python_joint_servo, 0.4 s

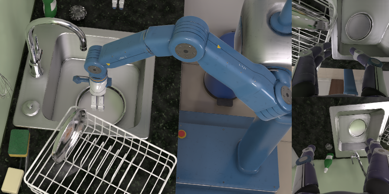R joints 151 -4 86 4 -65 -89, 580 -200 533, 0 0 -100, 1 100 0, 126, tips 0 -75 146, 12 74 147, -12 74 147. L joints 126 -13 78 8 -50 94, 609 138 344, -5 4 -100, -3 -100 -4, 46, tips 0 32 145, 12 -31 147, -12 -31 146. Torso joints 814. Camera 518 914 1842, -4 -47 -88, -99 -8 8
right.servo_j([2.638, -0.068, 1.495, 0.062, -1.126, -1.550])
right.gripper.move(0.126)
right.move_thumb(0.000, -0.075, 0.146)
right.move_index(0.012, 0.074, 0.147)
right.move_middle(-0.012, 0.074, 0.147)
left.servo_j([2.207, -0.232, 1.359, 0.135, -0.873, 1.642])
left.gripper.move(0.046)
left.move_thumb(0.000, 0.032, 0.145)
left.move_index(0.012, -0.031, 0.147)
left.move_middle(-0.012, -0.031, 0.146)
torso.move(0.814)

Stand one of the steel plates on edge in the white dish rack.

right.servo_j([2.638, -0.068, 1.494, 0.063, -1.128, -1.550])
left.servo_j([1.957, -0.286, 1.190, 0.212, -0.853, 2.021])
left.move_index(0.012, -0.030, 0.147)
